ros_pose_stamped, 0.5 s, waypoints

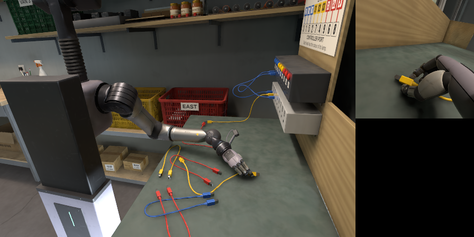R 101 -633 14, -5 -68 -73, -92 -25 30, 8, tips 16 25 105, 13 54 106, 5 36 63, -8 34 55. Base. Camera -569 -594 521, 87 30 -39, 30 -95 -7
pose: {position: {x: 0.1011, y: -0.6331, z: 0.0143}, orientation: {x: 0.770, y: -0.521, z: 0.186, w: 0.317}}
gripper: {position: 0.0076}
thumb: {thumb_x: 0.0157, thumb_y: 0.0249, thumb_z: 0.1046}
index: {index_x: 0.0133, index_y: 0.0538, index_z: 0.1056}
middle: {middle_x: 0.0054, middle_y: 0.0364, middle_z: 0.0626}
ring: {ring_x: -0.0082, ring_y: 0.0335, ring_z: 0.0550}
base: {forward: 0.0000, left: 0.0000, turn_left: 0.000}

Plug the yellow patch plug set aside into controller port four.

pose: {position: {x: 0.0999, y: -0.6346, z: 0.0180}, orientation: {x: 0.771, y: -0.522, z: 0.182, w: 0.317}}
gripper: {position: 0.0000}
thumb: {thumb_x: 0.0160, thumb_y: 0.0520, thumb_z: 0.0929}
index: {index_x: 0.0182, index_y: 0.0264, index_z: 0.0927}
middle: {middle_x: 0.0055, middle_y: 0.0364, middle_z: 0.0571}
ring: {ring_x: -0.0082, ring_y: 0.0336, ring_z: 0.0512}
base: {forward: 0.0001, left: 0.0000, turn_left: 0.000}
